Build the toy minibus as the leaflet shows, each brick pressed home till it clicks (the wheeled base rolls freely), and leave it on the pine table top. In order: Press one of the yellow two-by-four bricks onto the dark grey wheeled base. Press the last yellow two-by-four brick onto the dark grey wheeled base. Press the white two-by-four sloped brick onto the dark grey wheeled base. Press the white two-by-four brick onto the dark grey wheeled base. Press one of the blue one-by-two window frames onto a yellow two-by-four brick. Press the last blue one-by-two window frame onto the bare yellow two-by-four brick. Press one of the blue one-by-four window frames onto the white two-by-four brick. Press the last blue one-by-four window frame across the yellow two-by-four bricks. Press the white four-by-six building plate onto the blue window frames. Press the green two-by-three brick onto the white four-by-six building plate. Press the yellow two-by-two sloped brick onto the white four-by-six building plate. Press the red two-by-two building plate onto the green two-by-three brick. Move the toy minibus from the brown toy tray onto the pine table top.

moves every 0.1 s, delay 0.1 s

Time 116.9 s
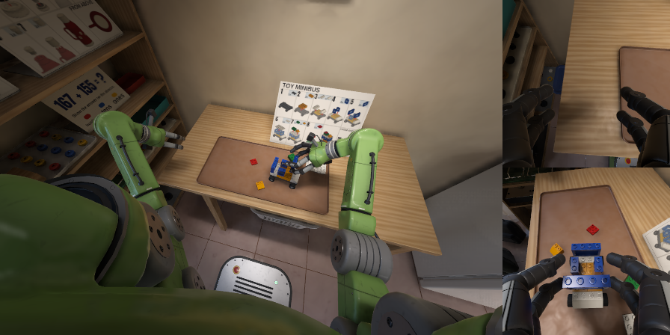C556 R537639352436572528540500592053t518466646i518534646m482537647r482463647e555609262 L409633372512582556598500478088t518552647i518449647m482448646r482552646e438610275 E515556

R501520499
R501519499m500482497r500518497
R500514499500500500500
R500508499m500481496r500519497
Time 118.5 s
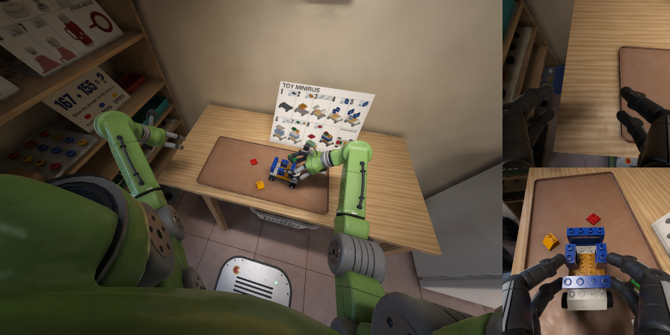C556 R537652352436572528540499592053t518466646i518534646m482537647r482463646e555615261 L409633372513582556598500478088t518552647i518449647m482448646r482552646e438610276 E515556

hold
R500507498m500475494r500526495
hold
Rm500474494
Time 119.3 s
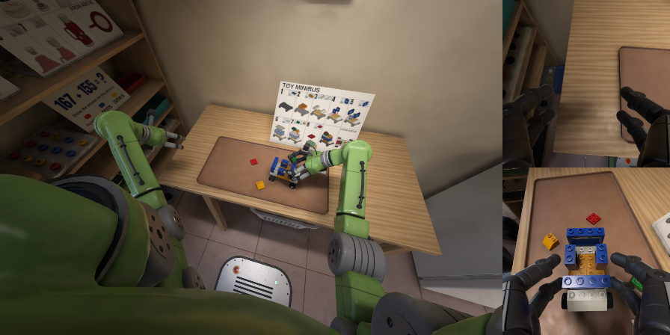C556 R537652352436572528540500592070t518457647i518542646m482537646r482463646e555614261 L409633373512582556598500478088t518552647i518449647m482448646r482552646e438610276 E515556

Ri500507500m500500501r500501501
Rm500503500r500499500e501504502
Rm500505500r500496500
Rm500507500r500494500
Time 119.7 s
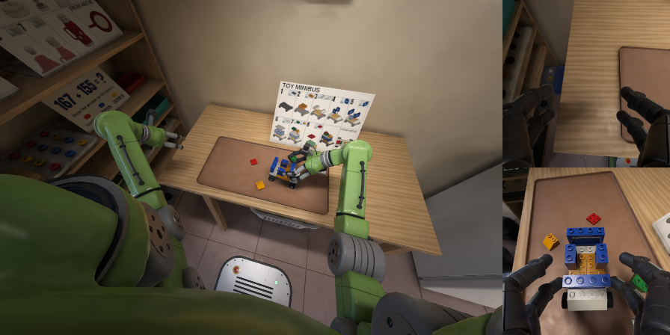C556 R537652352436572528540500592087t518448646i518552646m482540647r482461647e554614261 L409633372512582556598500478088t518552647i518449647m482448646r482552646e438610276 E515556

Rm500510500r500490500
Rm500509499r500491499
Rm500506499r500493499
hold
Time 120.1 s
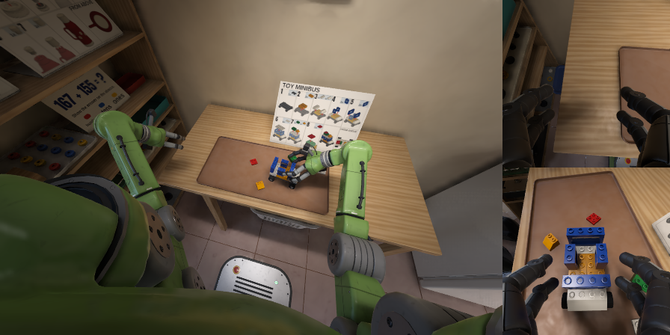C556 R536652352436572528540500592087t518448646i518552646m482550647r482451647e554615261 L409633372512582556598500478088t518552647i518449647m482448646r482552646e438610275 E515556

Rr500498500
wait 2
Rt500498500i500502500m500502500r500498500
Rt500493501i500507501m500507501r500493501
Rt500486501i500514501m500515501r500486501
Rt500483500i500518500m500518500r500482500
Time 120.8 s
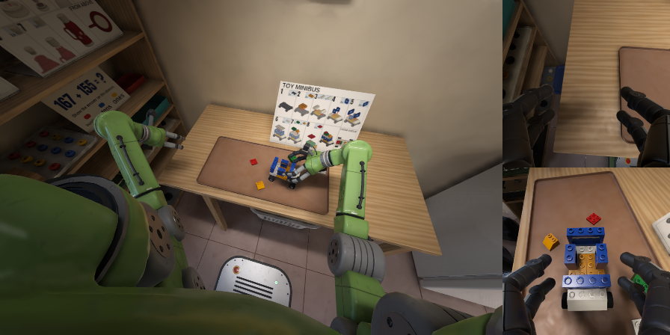C556 R536652352436572528540500592093t518445647i518554647m482554647r482446647e554615261 L409633372512582556598500478088t518552647i518449647m482448646r482552646e438610275 E515556

Rt500486499i500515499m500515499r500486499
Ri500508499r500492499
Rm500503500
Rt500499500
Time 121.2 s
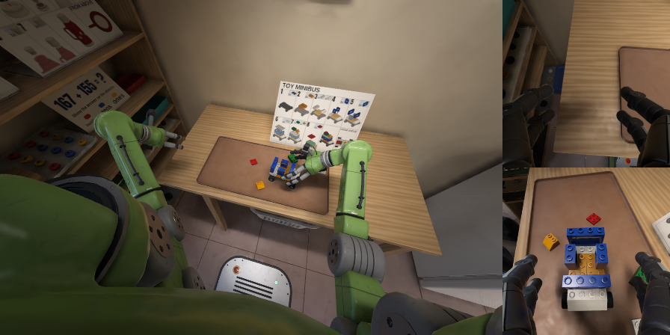C556 R536652352436572528540500592126t518427646i518574646m482574646r482427647e554615261 L409633372512582556598500478088t518552647i518449647m482448646r482552646e438610275 E515556

hold
R503498500
R507496503499499499500
R514493507499498497500
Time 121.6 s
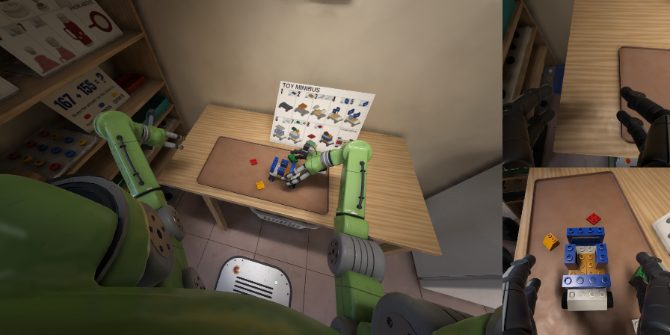C556 R537652352436572528540500592126t518426646i518574646m482574647r482426647e555615261 L409633372512582556598500478088t518552647i518449647m482448646r482552646e438610275 E515556

R522491511498498495500
R528492513498498494500t500506500i500494500m500494500r500506500
R531495514498498493500t500512500i500488500m500489500r500511500
R531501515498497493500t500512500i500488500m500489500r500511500
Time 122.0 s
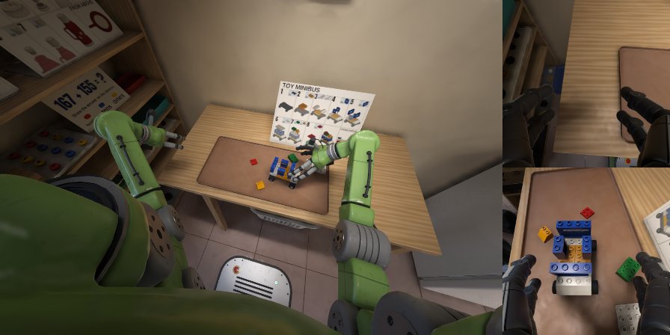C556 R545649356440576524537500593126t518428647i518572647m482572647r482428647e558610268 L409633372512582556598500478088t518552647i518449647m482448646r482552646e438610275 E515556

R530507515498497493500t500509500i500489500m500489500r500511500
R530514514497498493500t500506500i500488500m500489500r500511500
R530519514498498492500t500505500i500488500m500489500r500511500
R528522514499498493500t500505500i500488500m500489500r500511500
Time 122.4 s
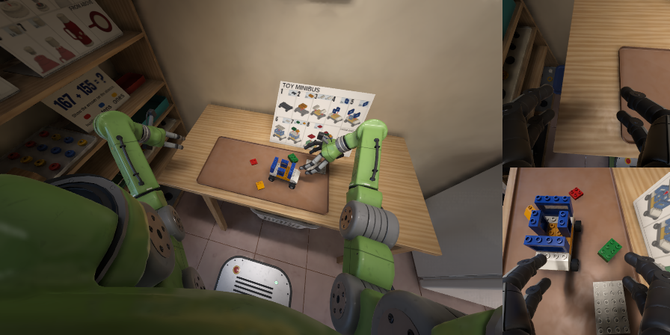C556 R558652362446582518533501594099t518441647i518556647m482557647r482443647e564605279 L409633372512582556598500478088t518552647i518449647m482448646r482552646e438610275 E515556

R526522512499498493500t500506500i500488495m500489498r500511498
R520519509499499494500t500508499i500495499m500489494r500511494
R514513506t500509499i500495495m500495497r500505497
R507508502500500498500t500509497i500498497m500497497r500503497
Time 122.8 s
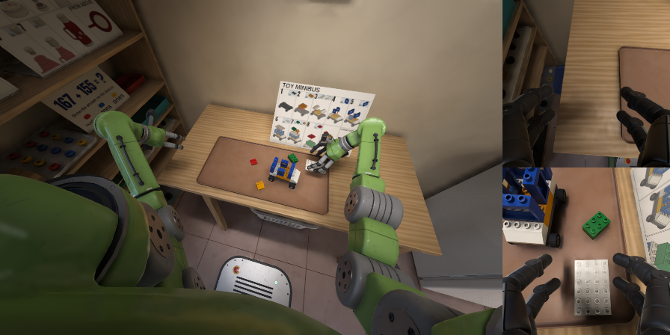C556 R568661368452587514530501595077t518449647i518542644m482543645r482457645e569603287 L409633372512582556598500478088t518552647i518449647m482448646r482552646e438610275 E515556

R503503500t500503499i500496499m500496499r500504499
Rt500511500i500483496m500482495r500518495
Rt500504499i500498500m500498500r500502500
Rt500511498i500490497m500491498r500509498
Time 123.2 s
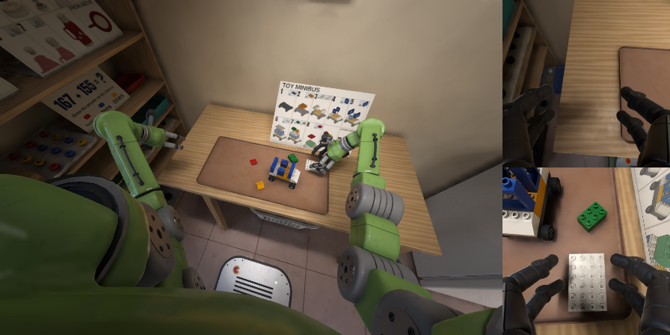C556 R570663369454588514530501595061t518458645i518536642m482535641r482465641e570603288 L409633372512582556598500478088t518552647i518449647m482448646r482552646e438610275 E515556

Rt500497500i500506501m500507501r500493501
Rt500496497i500508500m500508500r500492500
Ri500510501
hold
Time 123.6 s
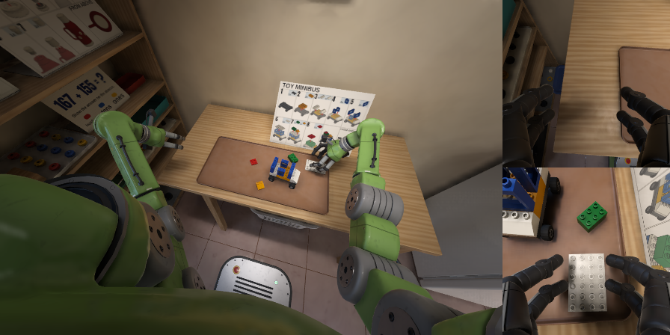C556 R570663369454588514530500595057t518462644i518535641m482535641r482465641e569603288 L409633372512582556598500478088t518552647i518449647m482448646r482552646e438610275 E515556

hold
hold
R500502499
R501506499
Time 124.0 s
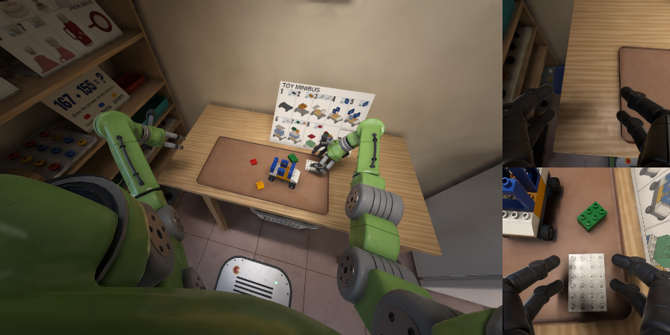C556 R570663369454588514530500595064t518460641i518540641m482540641r482461641e569603288 L409633372512582556598500478088t518552647i518449647m482448646r482552646e438610275 E515556

R501512499
R500517499
R500517499
R500512499
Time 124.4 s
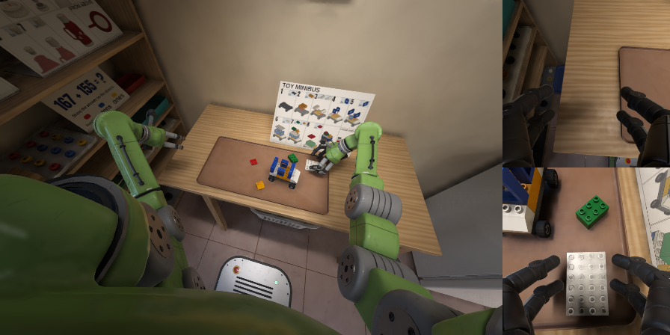C556 R570668369454588514530501595064t518460641i518540641m482540641r482461641e570605289 L409633372512582556598500478088t518552647i518449647m482448646r482552646e438610275 E515556

R500507499
R500505498
Rt500504495i500495493m500495493r500506493
R500506498t500506493
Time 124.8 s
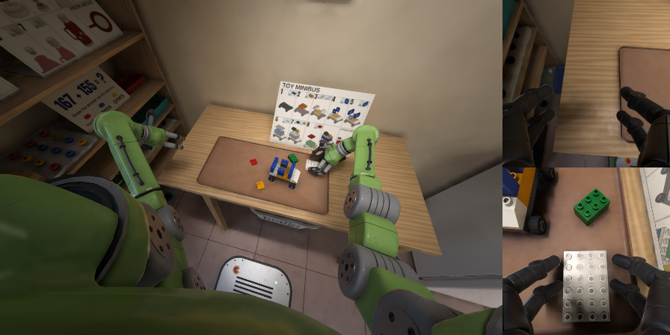C556 R571671369454588515530500595064t518460641i518540641m482539640r482460640e570606290 L409633372513582556598500478088t518552647i518449647m482448646r482552646e438610276 E515556

R500505498500500500500i500495493m500495493r500505493
Rt500502497i500495495m500501503r500499502
Rt500501498
Rt500501498r500500504
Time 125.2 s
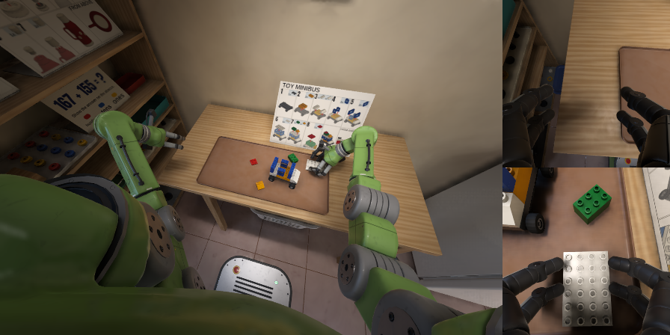C556 R570672369454588514530500595051t518466634i518533633m482537634r482463634e570607289 L409633372512582556598500478088t518552647i518449647m482448646r482552646e438610275 E515556

Rt500502497
Rt500503498
Rt500501503i500496499m500494499r500506499
Rt500501503i500493498m500492498r500508498
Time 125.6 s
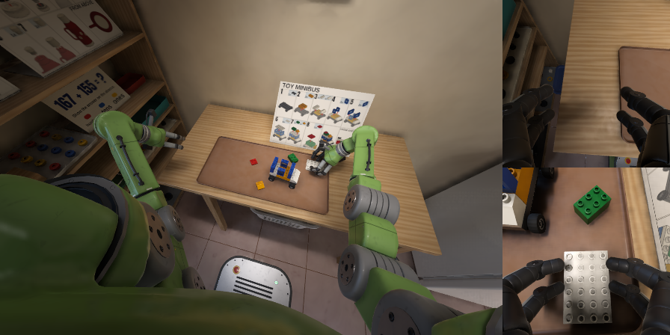C556 R571671369455588515530499595047t518468631i518531631m482537637r482463637e570606289 L409633372512582556598500478088t518552647i518449647m482448646r482552646e438610276 E515556

Rt500501502r500509498
hold
hold
hold
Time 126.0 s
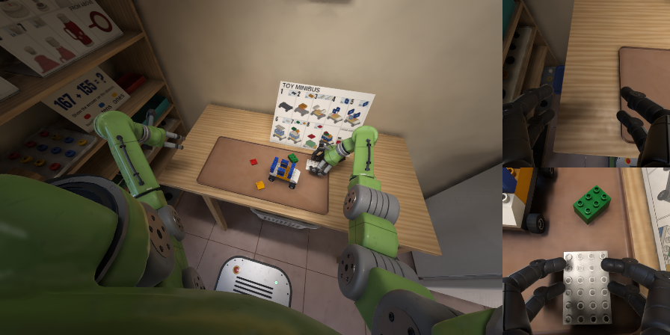C556 R571672369455588515530500595039t518469634i518524629m482536636r482464636e570606289 L409633372512582556598500478088t518552647i518449647m482448646r482552646e438610275 E515556

hold
Rr500507499
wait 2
R497498497
R493493495500501500500e495505495
R487482493e491505490
R481472490500502500500t500502497i500498499m500492496r500507496
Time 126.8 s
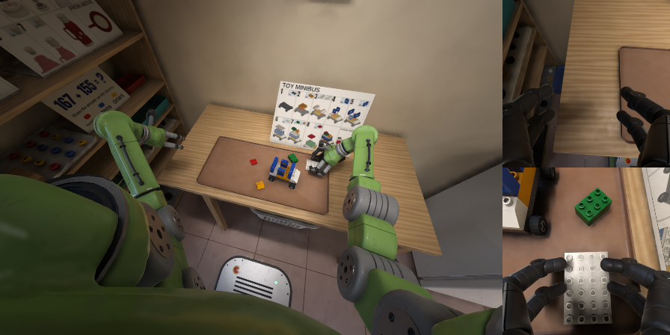C556 R569670368455588515530500595039t518469634i518524629m482535636r482466636e569607288 L409633372512582556598500478088t518552647i518449647m482448646r482552646e438610275 E515556

R478461489500502501500t500503497i500497499m500491496r500508496
R476457487500502501500i500497499m500490496r500510496
R476454488t500498499i500508502m500495495r500505495
R476454488499501501500m500495494
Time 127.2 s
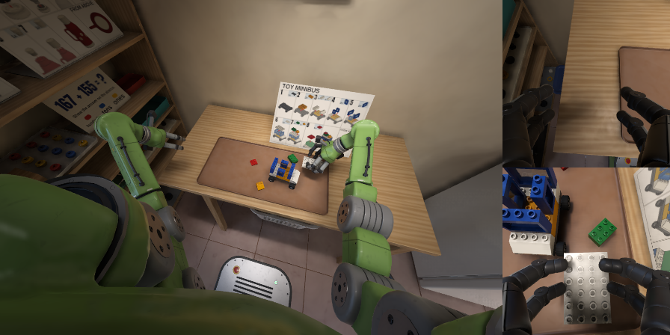C556 R561658364455588517533499594034t518472631i518522628m482534635r482465635e563608281 L409634372512582556598500478088t518552647i518449647m482448646r482552646e438610275 E515556

R476456489499502501500t500498500i500507502m500494494r500506494
R476460488m500493495r500507495
R476468488499501500500m500492496r500509496
R477476488499502500500m500491496
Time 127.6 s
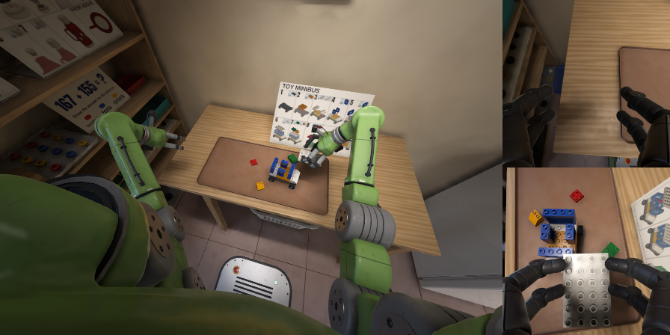C556 R551640360456588518536499593044t518470631i518530630m482535631r482465631e558602276 L409634372512582556598500478088t518552647i518449647m482448646r482552646e438610275 E515556

R476489488499502501500m500490497r500511497
R476503488500502501500m500489497
R478516489m500488497r500512497
R481524490500501501500m500487497r500513497
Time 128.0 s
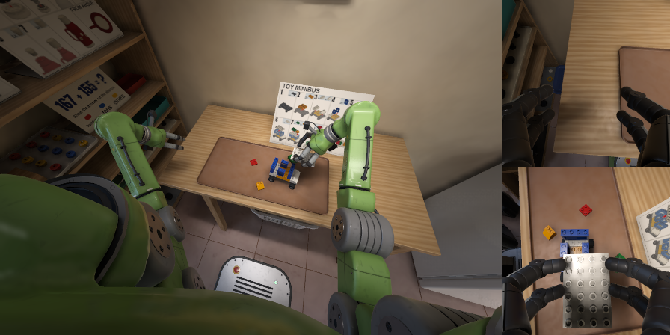C556 R541635356456588519539499592044t518470631i518530630m482535630r482465630e554601271 L409634372512582556598500478088t518552647i518449647m482448646r482552646e438610275 E515556

R486525492m500486497r500514497
R491521494500501500500m500485496r500515496
R496512497m500484496r500516496
R499505498m500483495r500517495
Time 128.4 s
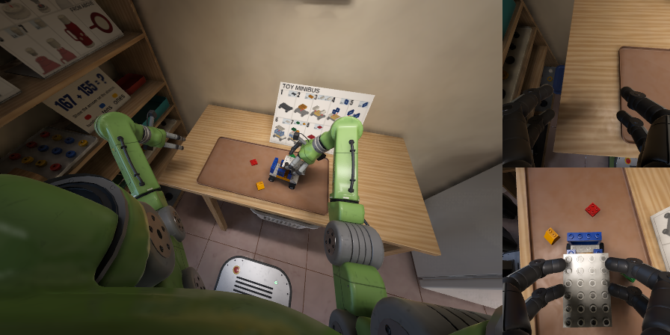C556 R535645353456588519540500592044t518470631i518530630m482535631r482465631e551608266 L409634372512582556598500478088t518552647i518449647m482448646r482552646e438610275 E515556

Rm500482495r500518495
Rr500519494
Rm500481494
R494500502m500480493r500520493
R484501506m500479493r500521493
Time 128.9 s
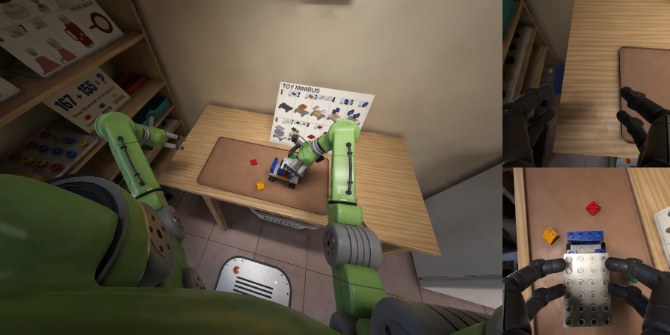C556 R534646353456588520540500592044t518470631i518530630m482535632r482465632e551608266 L409634372512582556598500478088t518552647i518449647m482448646r482552646e438610275 E515556

R477503508m500478493
R476504508m500477492r500522492
R483503506500500500500r500523491e495504508
R493503502m500476491r500524491
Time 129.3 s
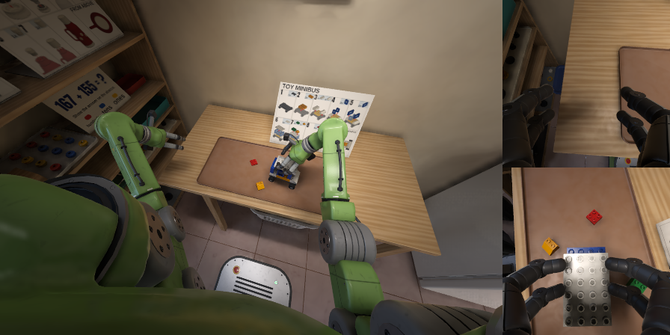C556 R527648356456588519540500592044t518470631i518530630m482535632r482465632e548608268 L409634372512582556598500478088t518552647i518449647m482448646r482552646e438610275 E515556

R500502500m500476490r500524490
R501502498m500475490r500525490
R501503498m500474489r500526489
R501503498
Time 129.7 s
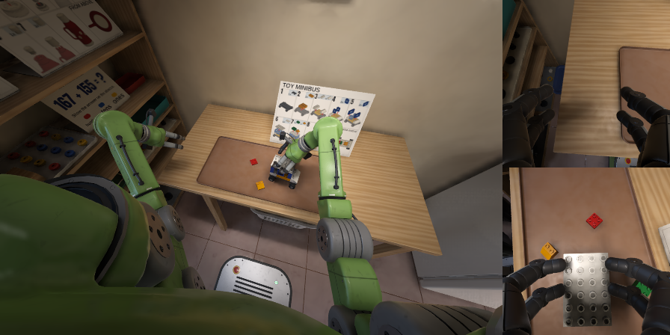C556 R524648357456588519540500592044t518470631i518530630m482535632r482465632e547609269 L409633372512582556598500478088t518552647i518449647m482448646r482552646e438610275 E515556

R501505499m500473488r500527488
R500508498m500472488r500528488
R500512498m500472487r500529487
R500517497m500471487r500529487
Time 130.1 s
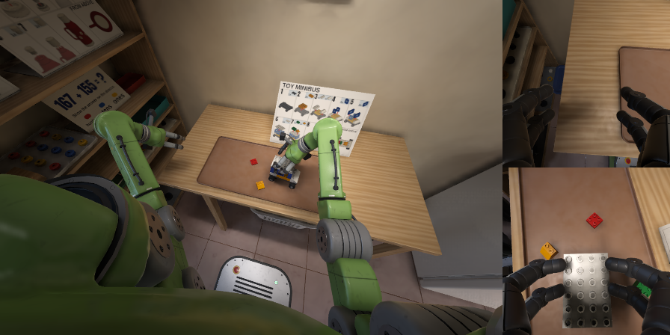C556 R525648357456588520540499592044t518470631i518530630m482535632r482465631e548609270 L409633372513582556598500478088t518552647i518449647m482448646r482552646e438610276 E515556

R500521497m500470486r500530487
R500524497r500531487
R500526497m500468487
R500528497r500532488
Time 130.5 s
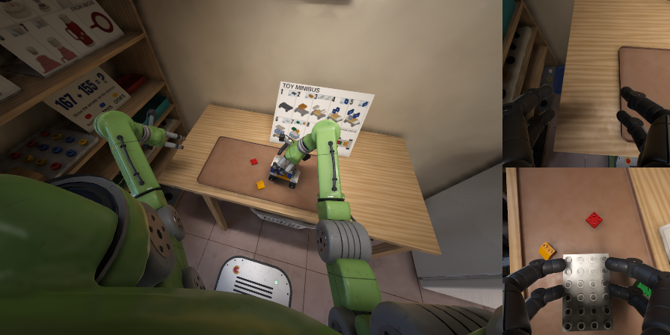C556 R525650358457588521540498591044t518470631i518530630m482536629r482465629e548610270 L409633373513582556598500478088t518552647i518449647m482448646r482552646e438610277 E515556

R501528497m500466488r500533488
Rr500533489
Rm500467490
Rm500467491r500533490
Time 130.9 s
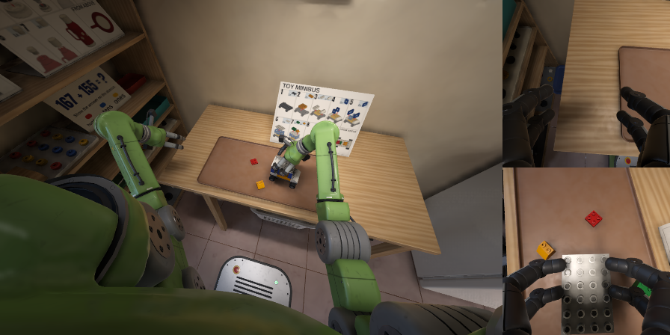C555 R525651359458588522540496591044t518470631i518530630m482536627r482464628e548611270 L409633373513582556598500478088t518552647i518449647m482448646r482552646e438610277 E515556

hold
Rm500467492r500533490
Rm500467492r500533490
Ri500501501m500469492
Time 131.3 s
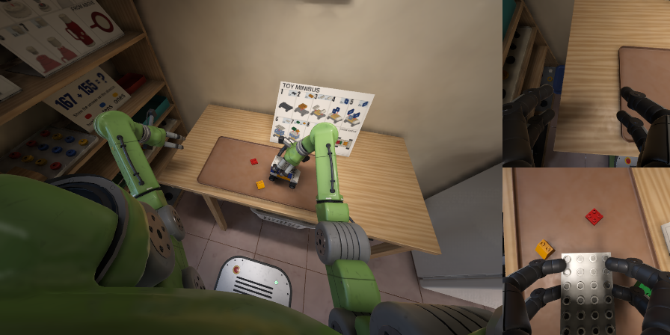C556 R525652358458588521540497592043t518470629i518529630m482534629r482469630e547611270 L409633373513582556598500478088t518552647i518449647m482448646r482552646e438610277 E515556

R500514496m500482494r500515495
R500513496t500500503i500502503m500483495r500513496
R500510496m500485496r500511497
R501505497t500499504i500502504m500486496r500508498
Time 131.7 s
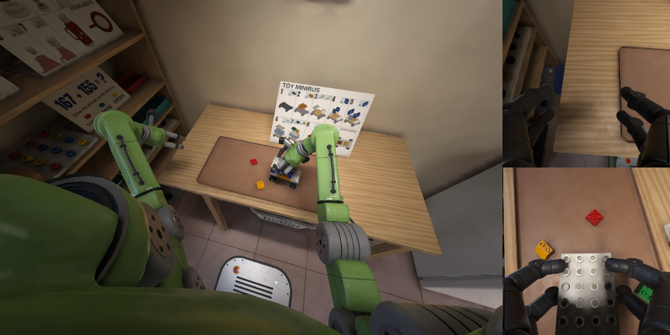C556 R524653358456587521540498592043t519470628i518529628m482523628r482481627e548612269 L409633373513582556598500478088t518552647i518449647m482448646r482552646e438610276 E515556

R501501498m500487496r500506498
R500497498t500499504i500503504m500489496r500504498
R500493499m500491497r500503499
R500490499m500493497r500502499
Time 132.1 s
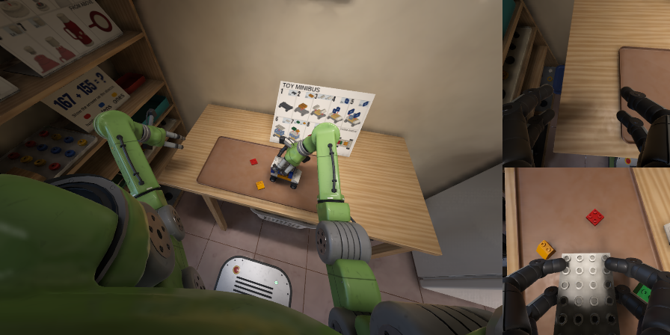C556 R524652357456588520540500592044t519470632i518530631m482522629r482479629e547611269 L409633372512582556598500478088t518552647i518449647m482448646r482552646e438610276 E515556

R500487499i500500499m500496498r500501499
R501489499t500500499i500499498m500501500r500498500
R501492499t500500498m500510503r500492502
Rt500500498i500499499m500513504r500491502
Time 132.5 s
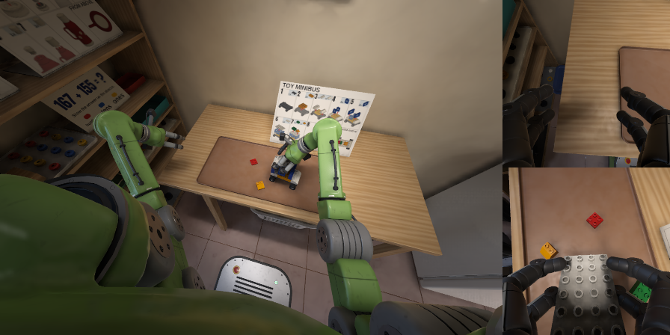C556 R524648357456588519540500592046t519469633i518531632m482516627r482480628e547609269 L409633372512582556598500478088t518552647i518449647m482448646r482552646e438610275 E515556

Rt500500498r500492501
Rm500506501r500496501
Rm500503500
R501500499
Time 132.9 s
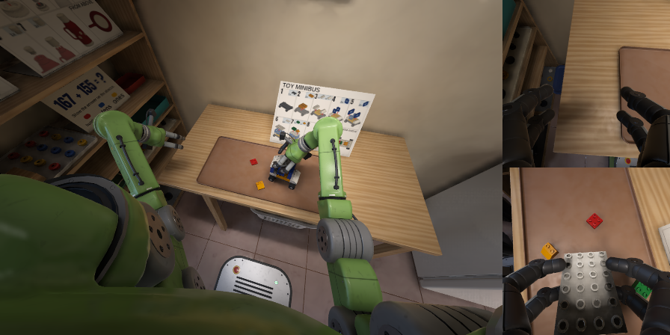C556 R524648357456588519540500592045t519470631i518531631m482529631r482471630e547608269 L409633372512582556598500478088t518552647i518449647m482448646r482552646e438610275 E515556

R507500496
R516500492
R521500490
R521500490
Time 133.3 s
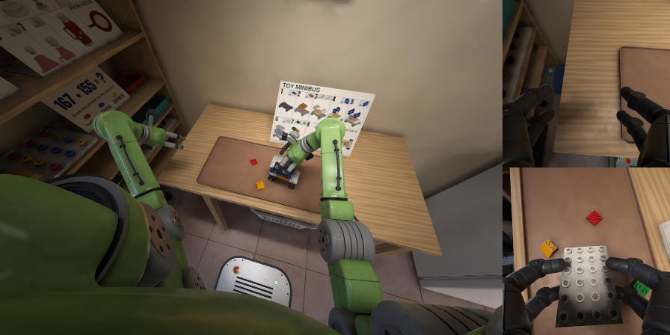C556 R527648356456588519540500592045t519469630i518530631m482530631r482470631e549608268 L409633372513582556598500478088t518552647i518449647m482448646r482552646e438610275 E515556

R515500493
R507500496
hold
hold
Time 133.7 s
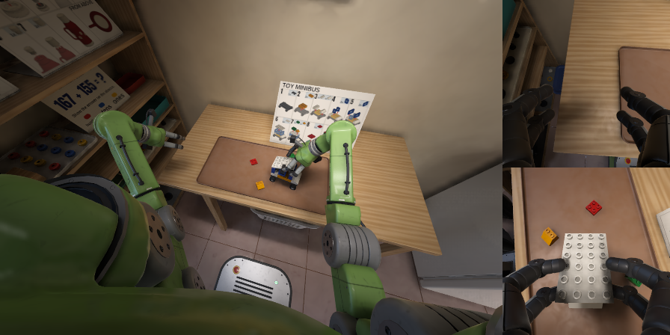C556 R533648353456588519540500592045t519469630i518530631m482530631r482470631e550609266 L409633372512582556598500478088t518552647i518449647m482448646r482552646e438610276 E515556

hold
hold
Rt500501501 L501499498
Rr500499500 L506499496501502500500
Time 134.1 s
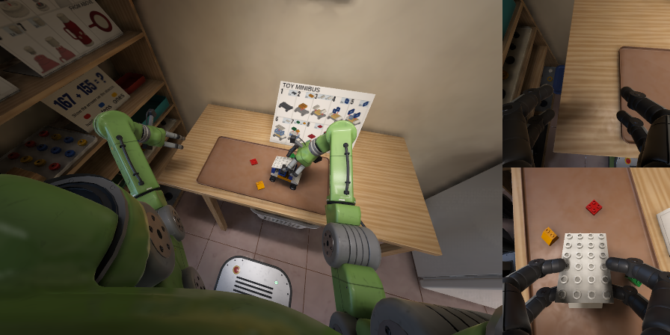C556 R533648353456588519540500592045t519469630i518530631m482530631r482470631e550609266 L409633372513582556598500478088t518552647i518449647m482448646r482552646e438610275 E515556

L513500494503506499500
Rr500499499 L523502493505511499500
Rr500500499 L529503493506515498500
L532505495506518497500
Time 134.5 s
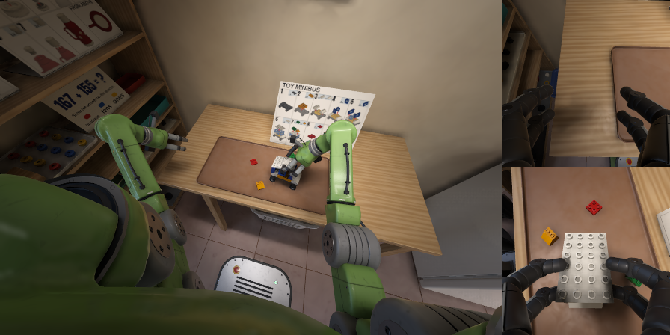C556 R533648353456588519540500592044t519470631i518530631m482530631r482469631e550609266 L414633371518580558596500471088t518552647i518449647m482448646r482552646e440611272 E515556

L531506498506518497500
L531507498506518496500
Rt499499500 L531507497506519496500
L533508495506519495500
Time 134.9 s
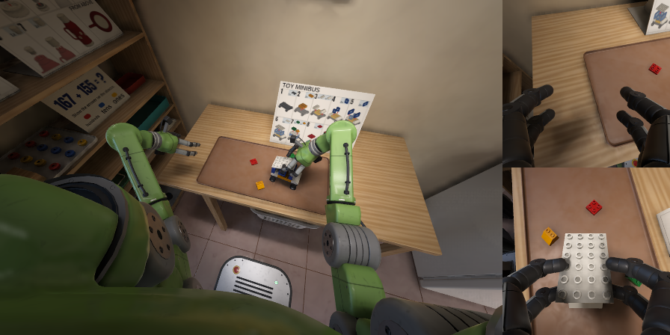C556 R533648353456588519540500592044t519470631i518530631m482530631r482469630e550609266 L427636370535574558585500448088t518552647i518449647m482448646r482552646e442613270 E515556

L534508493506518495500
L535509491505518494500
L536510490505518494500
Rr500501500 L538510488505519494500
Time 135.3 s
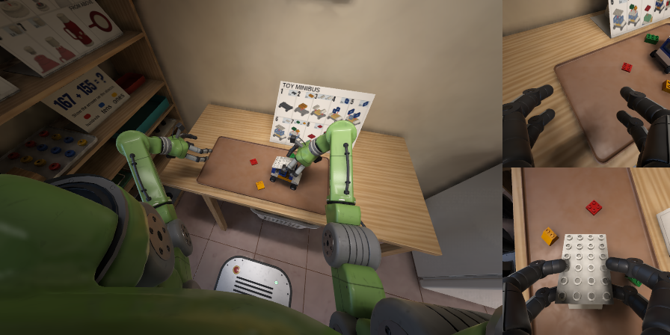C556 R533648353456588519540500592045t518470630i518530631m482530631r482469630e550609266 L442639367554566552569500428088t518552647i518449647m482448646r482552646e443615268 E515556

L539510487504519494500
L539510485503519493500
L540509484503518493500
Rt501499500 L541510482503518493500
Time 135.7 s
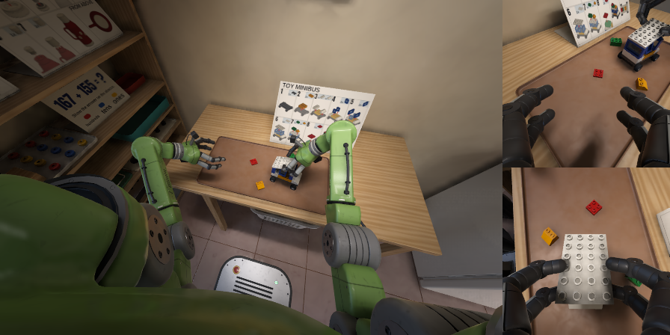C556 R533648353456588519540500592045t518470630i518530631m482530631r482470630e550609266 L458643362571558539548500412088t518552647i518449647m482448646r482552646e444617268 E515556

L542509481503518493500
L542509479502518492500
L543509477501519492500
Rt500500501 L543507475501519492500
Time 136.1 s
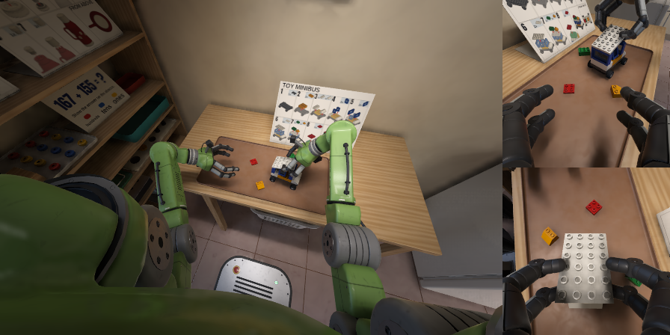C556 R533648353456588519540500592045t519469630i518530631m482530631r482470630e550609266 L475647354584549521524500403088t518552647i518449647m482448646r482552646e446619267 E515556

L541506474501518493500
L537506474500517493500
L532505477499515494500
L523503483499510496500
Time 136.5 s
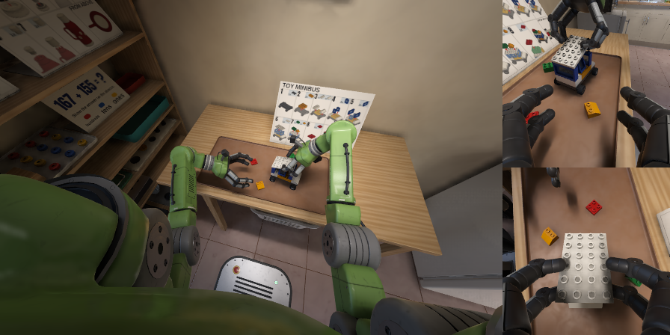C556 R533648353456588519540500592045t519470631i518530631m482530631r482470631e550609266 L492650343592540499499500400088t518552647i518449647m482448646r482552646e448620268 E515556

L514501489500506497500
L506500494
hold
hold
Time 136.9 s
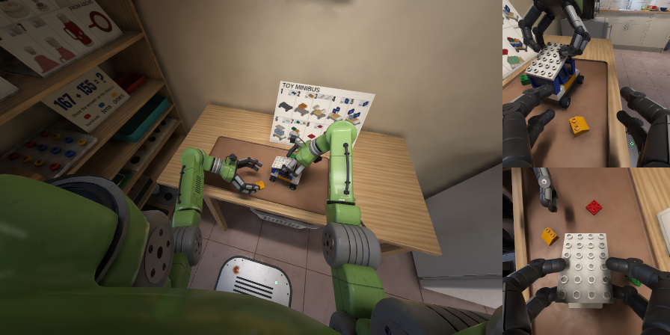C556 R533648353456588519540500592045t519470631i518530631m482530631r482470631e550609266 L499651338593536489489500401088t518552647i518449647m482448646r482552646e448621268 E515556

L500500499
Rt499498501i500502501m500502501r500498501
R500500499t499497501i500502500
R500501498r500498501 L500499499500501500500
R500502498t500496503i500503503m500503503r500496504
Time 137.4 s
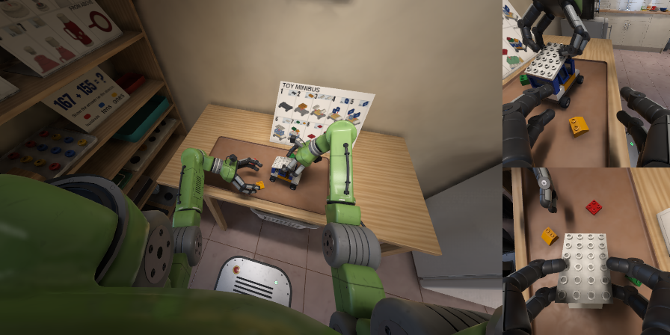C556 R533648353456588519540500592047t518469631i518532631m482531631r482468631e550609266 L499651338593536489489500401088t518552647i518449647m482448646r482552646e448621268 E515556

Rt500495505i500503504m500504504r500495505
R499501498t500493507i500504505m500504504r500494506
R499501498t500494505i500502502m500502502r500497503
R499502498t500488507i500503504m500503504r500497504
